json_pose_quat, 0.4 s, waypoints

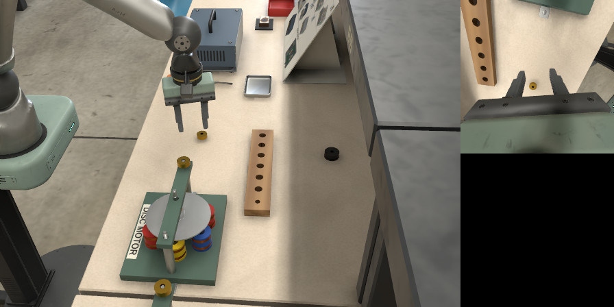R 524 -36 122, 1 0 -100, -97 -26 -1, 46. Camera 726 -932 782, -10 76 -64, 99 10 -4
{"arm": {"position": [0.524, -0.036, 0.122], "rotation": [0.002, -0.794, 0.608, -0.002], "gripper": 0.046}}

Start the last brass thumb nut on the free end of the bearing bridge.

{"arm": {"position": [0.523, 0.013, 0.100], "rotation": [0.001, -0.928, 0.371, -0.002]}}
